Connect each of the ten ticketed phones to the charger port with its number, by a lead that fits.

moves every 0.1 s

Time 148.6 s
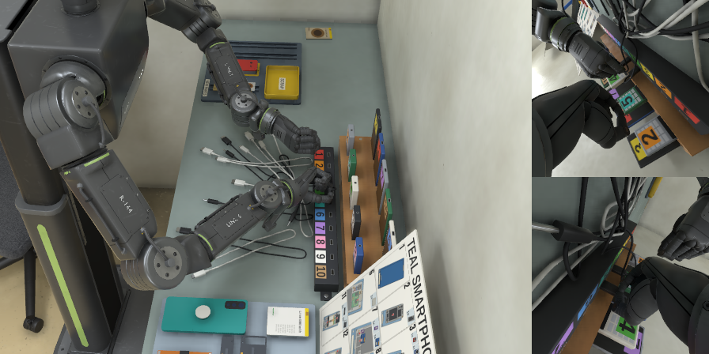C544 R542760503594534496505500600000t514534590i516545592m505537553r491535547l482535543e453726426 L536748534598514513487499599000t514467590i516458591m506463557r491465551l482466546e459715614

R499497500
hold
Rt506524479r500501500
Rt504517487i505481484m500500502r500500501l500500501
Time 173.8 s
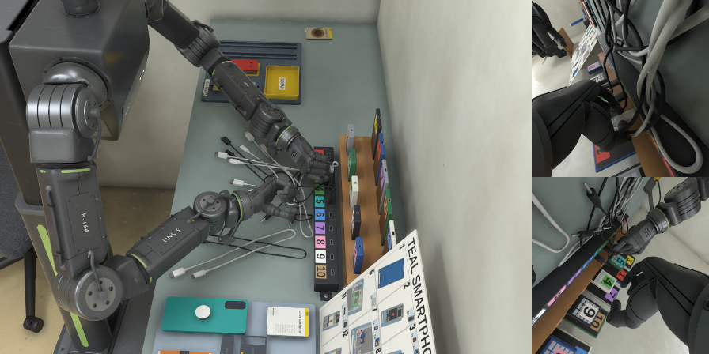C544 R521748483597514479522500598014t514521591i514558591m505537563r491534555l482532550e425729415 L542761522594534497503502600004t513474591i516451593m506462553r491464547l482465543e458726603

Lt502492497i501508496
L499500500t502487494i501512493m500500501r500500501l501501501
L499500501500499500500t503483491i502515490
L499501501500500500500t503482490i502517488
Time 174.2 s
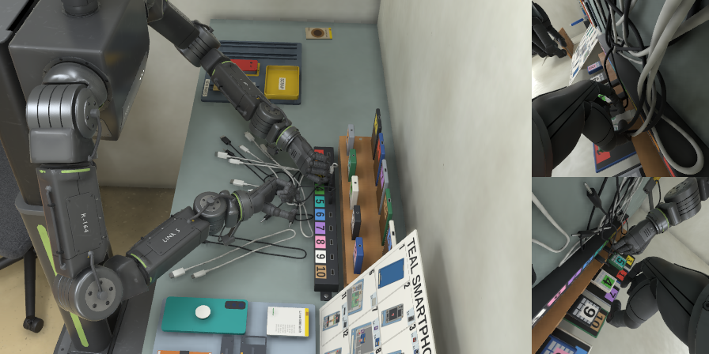C544 R521748483597514479522500598014t514521591i514558591m505537563r491534555l482532550e425729415 L542761522594534497502502600003t513473591i519452593m506462554r491464548l482465544e458726603

L499502502500501500500t504480488i500519486m500500499r500499499l500500499
L499503502500498500500t504483491i502516489
L499503501500494500500l500499499
L499504501500495500500t504480488i504519487
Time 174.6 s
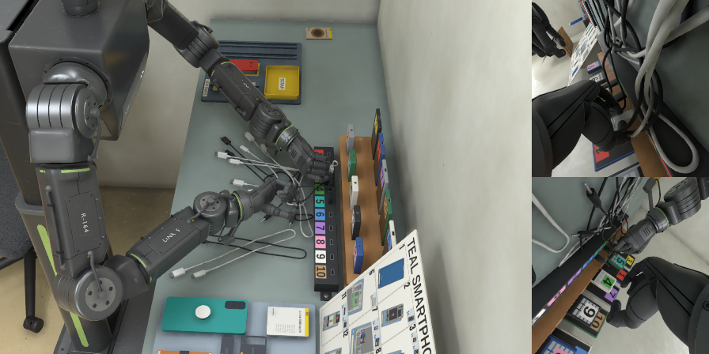C544 R521748483597514479522500598014t514521591i514558591m505537563r491534555l482532550e425729415 L542761522594534498502502600004t512473592i515451593m506462553r491464547l482465543e457726602

L499505502500499500500t505478486i505521484
L499506503t506475483i506523481
L500506503t507473481i507525478
L500507504t507471478i507527475
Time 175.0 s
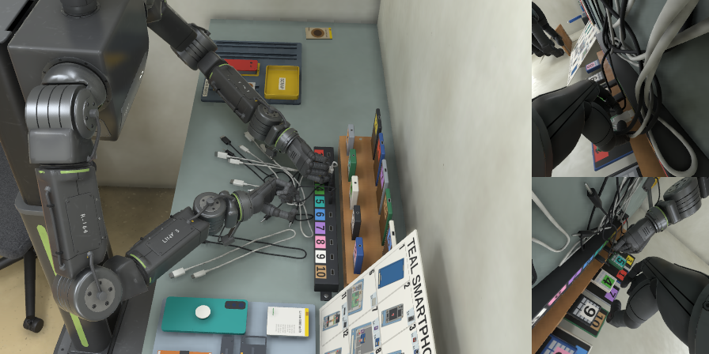C544 R521748483597514479522500598014t514521591i514558591m505537563r491534555l482532550e425729415 L542762522594534499500502600003t511472591i515451593m506462553r491463547l482465543e456727602

L500508503t508471477i508528474
L499508503i508528473
L499508503
hold
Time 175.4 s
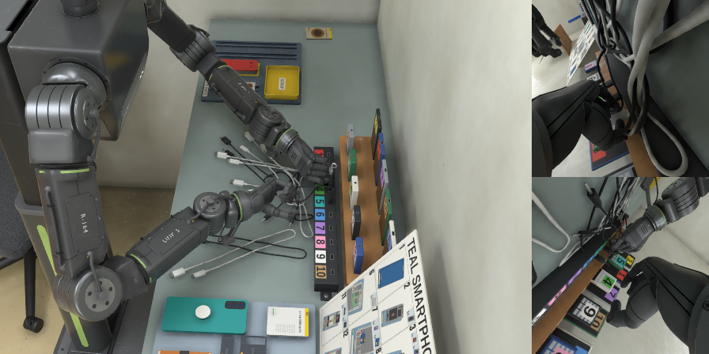C544 R521748483597514479522500598014t514521591i514558591m505537563r491534555l482532550e425729415 L543763523594534499500503600001t510470590i515449593m506462553r491463547l482465543e455728601

hold
hold
L499502501
L500499500t510475480i508530475
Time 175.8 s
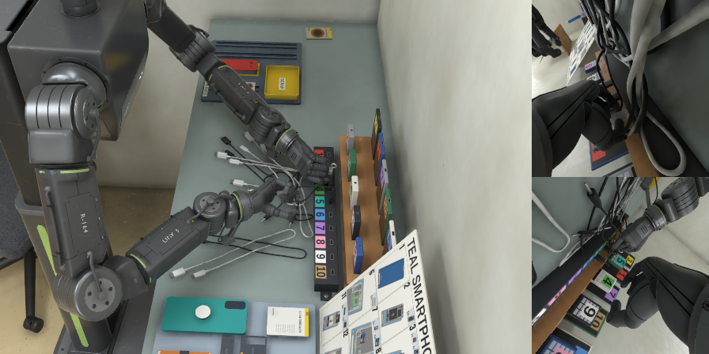C544 R521748483597514479522500598014t514521591i514558591m505537563r491534555l482532550e425729415 L543763523594534499500503600001t509469590i515449593m506462553r491463547l482465543e455728601

Lt508481487i506524483m500500502r500501501l500500501
L500499500t506495496i502508494m500500505r500503503l501501503
Lt504507501i500496499m500502507r500501505l501503505
Lt504509502i500493499m499501507r500501504l501502505
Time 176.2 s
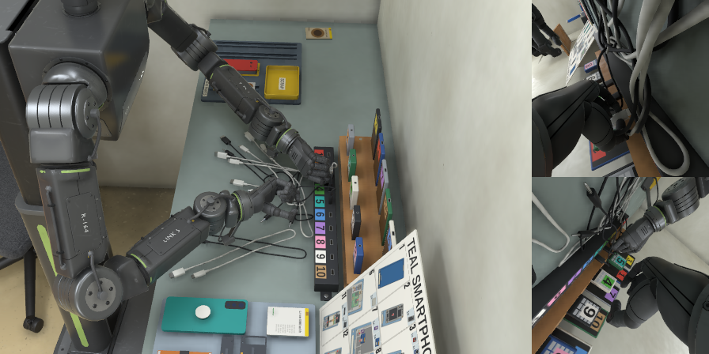C544 R521748483597514479522500598014t514521591i514558591m505537563r491534555l482532550e425729415 L543763523594534500500502600003t512471590i515449592m506463557r491466550l482466545e456727601

Lt503509502i499493500l500501504
Lt502507500i499494500m500500503r500500502
Li499495500
L499498499t501503499m500500501r500500502l500500501
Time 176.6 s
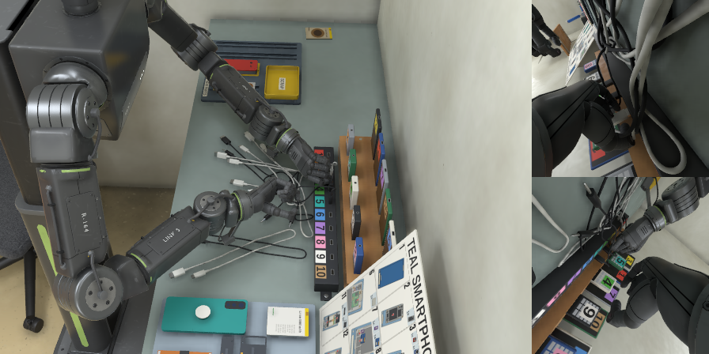C544 R521748483597514479522500598014t514521591i514558591m505537563r491534555l482532550e425729415 L543763523594534499500502600014t515480591i515443591m505464562r491466553l482467549e456727601

L499494498501501500500
L500490498501502500500t501501500i499497501
L500486498502503499500t501500500r500500501
L501486498502504499500t500499500i499497502
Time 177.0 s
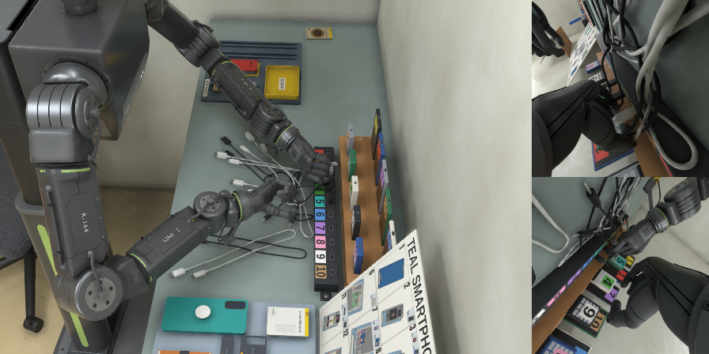C544 R521748483597514479522500598014t514521591i514558591m505537563r491534555l482532550e425729415 L543761523594534498501501600015t515481590i514443590m505464562r491466554l482467550e458725603

Lt499497500
L500494500i500501500
Li500502500
Li500503499
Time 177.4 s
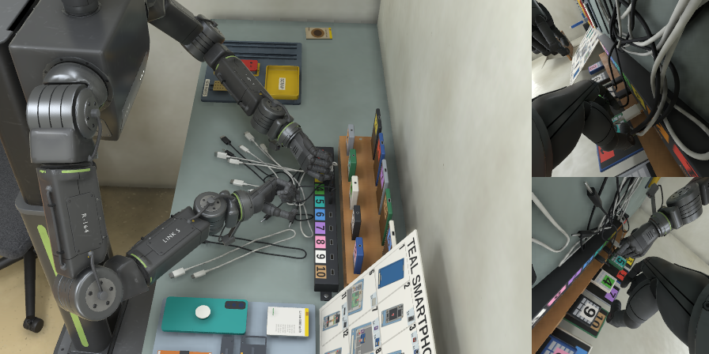C544 R521748483597514479522500598014t514521591i514558591m505537563r491534555l482532550e425729415 L543758522594534496504500600013t515478590i514441592m505464562r491466555l482467550e460723605

L499499500i500502500
hold
hold
L500499500
L501499501t500498500i501503500
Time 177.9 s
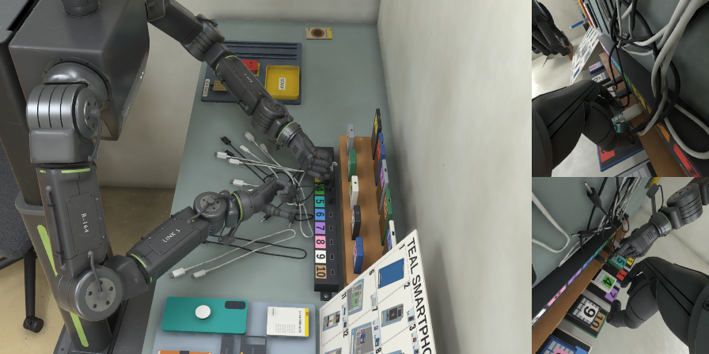C544 R521748483597514479522500598014t514521591i514558591m505537563r491534555l482532550e425729415 L543758522594534496504500600012t515478590i514443592m505464562r491466555l482467550e461723605

Lt500496500i501505500
L501499501i501505500
Lt500497500i500505500
Lt500498500i500505500
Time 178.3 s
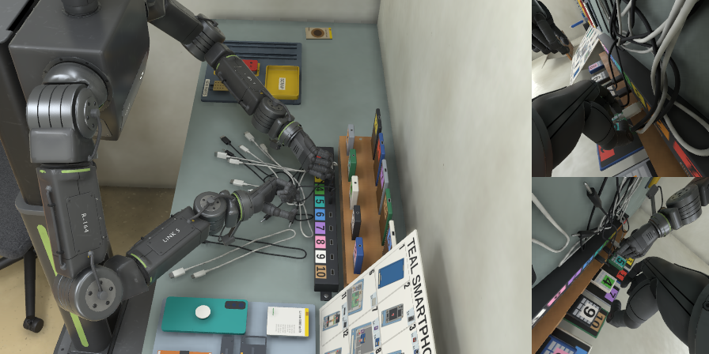C544 R521748483597514479522500598014t514521591i514558591m505537563r491534555l482532550e425729415 L544758523594534496504500600005t515474590i515448592m505464562r491466555l482467550e461722605

Lt500498500i501506500
Lt500498500i501506499
Lt500498500i501506499
Lt500497500i501506499
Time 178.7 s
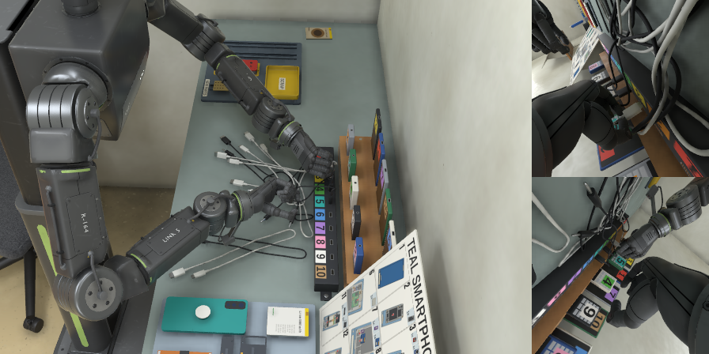C544 R521748483597514479522500598014t514521591i514558591m505537563r491534555l482532550e425729415 L544758523594534496504500600001t515472590i516454592m505464562r491466555l482467550e461722605

Lt500496500
Lt500501500i501505499
Lt500499499i500502499
Lt501488493i502512492m500500499r500500499l501500499
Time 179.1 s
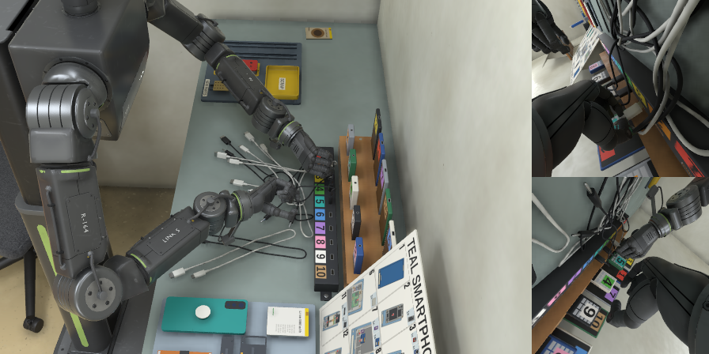C544 R521748483597514479522500598014t514521591i514558591m505537563r491534555l482532550e425729415 L544758523594534496504500600000t515472591i516456592m505464562r491466555l482467550e461722605

Lt503477485i504520482m500500497r500500498l501500498
Lt505472478i507524475
L498502501m500500497r500500498l501500498
L498504501m500500497r500500498l501500498
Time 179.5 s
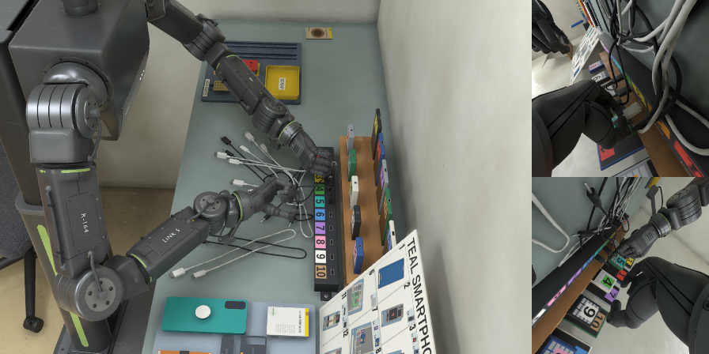C544 R521748483597514479522500598014t514521591i514558591m505537563r491534555l482532550e425729415 L544758523594534496504500600000t515468590i516457591m505464559r492466553l483467548e461722605

L497506501t505474479r500500498
L497507501500500501500i507524476m500500497r500500498l500500498
L497509502t505474479r500500498l500500498
L498510503
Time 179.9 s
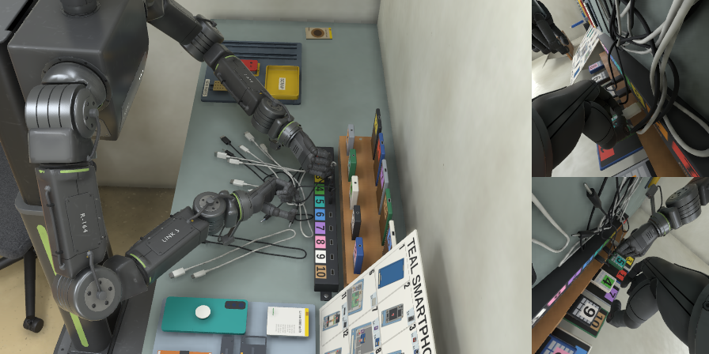C544 R521748483597514479522500598014t514521591i514558591m505537563r491534555l482532550e425729415 L543758523594534496504500600000t514467590i516457591m505464556r492466550l482467545e460723605

L498511503i507525475m500500498r500500498l500500498
L498512503
hold
Lm500499498r500499499l500499499
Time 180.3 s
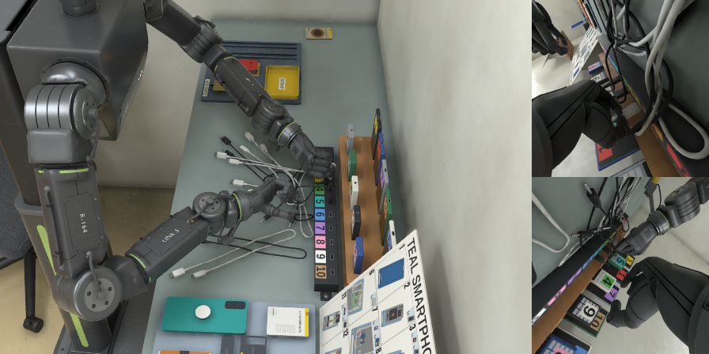C544 R521748483597514479522500598014t514521591i514558591m505537563r491534555l482532550e425729415 L543759523594534496504500600000t514466590i516456592m505463554r492466549l482467544e460723604

hold
hold
hold
Lr500499499l500499500
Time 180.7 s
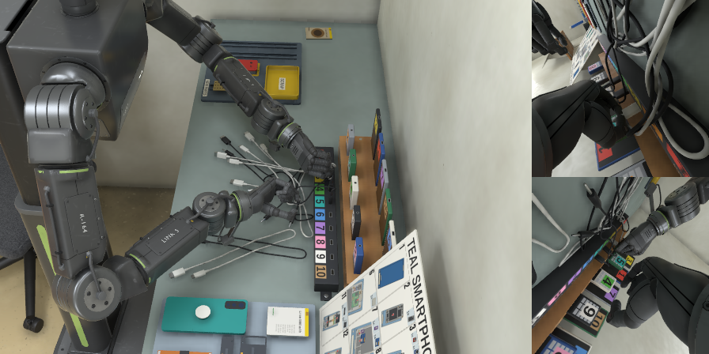C544 R521748483597514479522500598014t514521591i514558591m505537563r491534555l482532550e425729415 L543759523594534496504500600000t514466590i516455592m505463553r492465548l482466543e460723604

hold
hold
L499505502
L499503501
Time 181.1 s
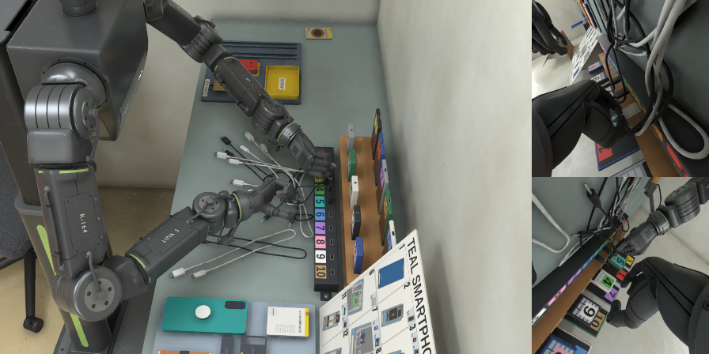C544 R521748483597514479522500598014t514521591i514558591m505537563r491534555l482532550e425729415 L543759523594534496504500600000t514466590i516455592m505463553r492464547l482465543e460723604

L500500500
L500497500
hold
Li507526475
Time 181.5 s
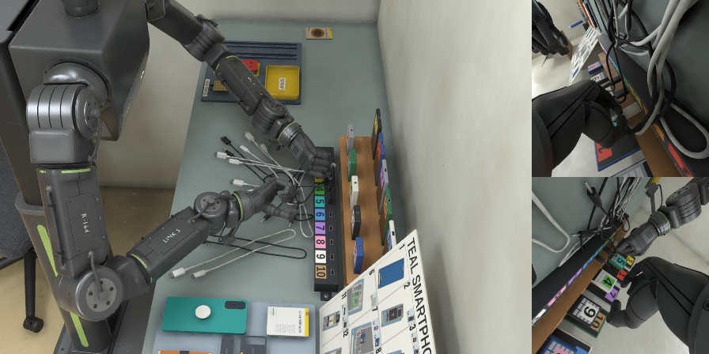C544 R521748483597514479522500598014t514521591i514558591m505537563r491534555l482532550e425729415 L543759523594535496504500600000t515466590i516456592m505463553r492464547l482465543e461723605

Lt504482486i505519484m500500502r500500501l500500501
Lt501498496i501502495m500501506r500501505l501502503
L499498500t500511500i499489500m500500506r500501504l501502506
Lt499513501i498486500m500500504r500502506
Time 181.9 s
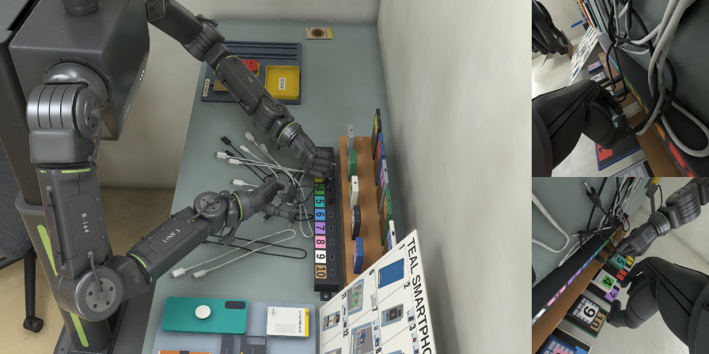C544 R521748483597514479522500598014t514521591i514558591m505537563r491534555l482532550e425729415 L544759523594534496504500600000t516468589i516454590m505463557r492465551l482467546e460723605

Lt498514502i498486501m500500502r500501504
Lt499506501i498489501m500500504
Lt500501500l500500501
L498499500m500500503r500500501
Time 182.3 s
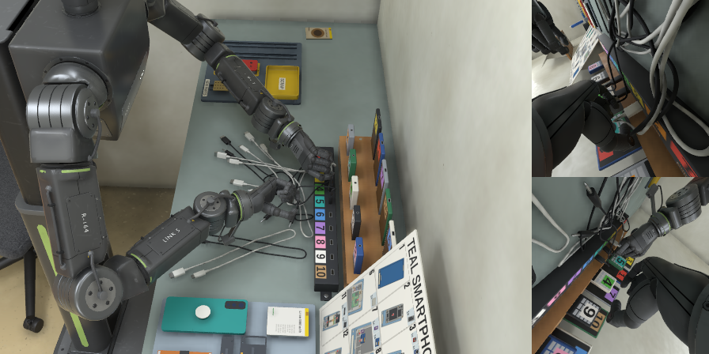C544 R521748483597514479522500598014t514521591i514558591m505537563r491534555l482532550e425729415 L543759523594534496504500600016t514479590i514438591m505463562r492466555l482467550e461722605

L493497500i500499500
L487495501i500501500
L479492501i500502500
L475491502i501504500
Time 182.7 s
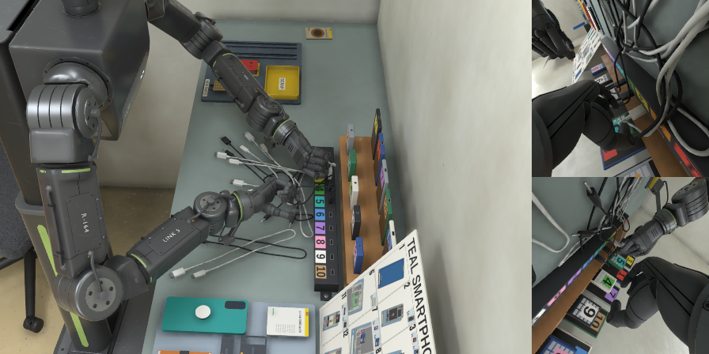C544 R521748483597514479522500598014t514521591i514558591m505537563r491534555l482532550e425729415 L540757523594534496504500600015t514479590i514439591m505463563r492466555l482467550e459722607

L479492501
Li500503500
hold
hold
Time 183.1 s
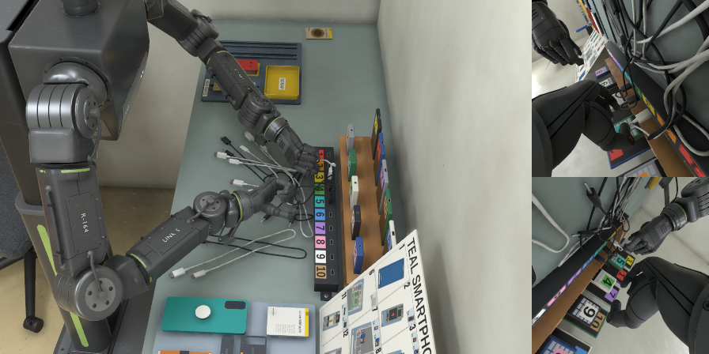C544 R521748483597514479522500598014t514521591i514558591m505537563r491534555l482532550e425729415 L535756523594534496504500600013t514479590i514443591m505463563r492466555l482467550e457722609

hold
hold
R505499495 L495497498499499504500e508493503
R511499491 L490495495498497510500
R511499490 L486492493496496516500
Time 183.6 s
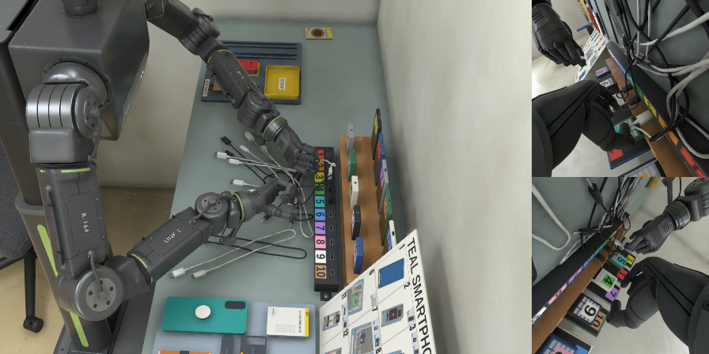C544 R522748482597514479522500598014t514521591i514558591m505537563r491534555l482532550e426728414 L535755523593536496504500600013t514479590i514443591m505463563r492466555l482467550e458720610

R507500494 L482492491495495521500
L480491491495495523500
L479492490495495524500
L479493491495495524500
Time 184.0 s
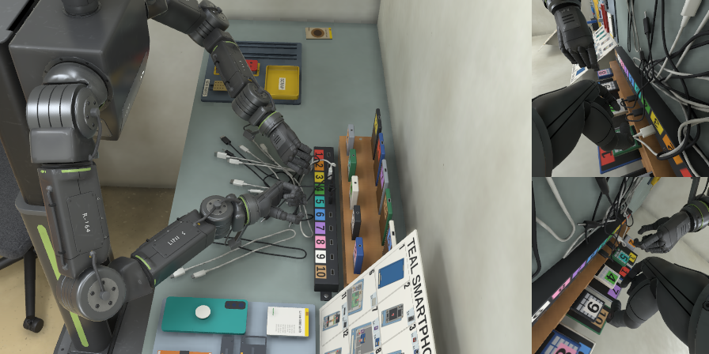C544 R525748480597514479522500598014t514521591i514558591m505537563r491534555l482532550e427728414 L528753520581559499496507600013t514479590i514443591m505463563r492466555l482467550e464715611

L480494490495495524500
L480496490495494524500
L480497490495494524500i500499500
L480499490495494524500
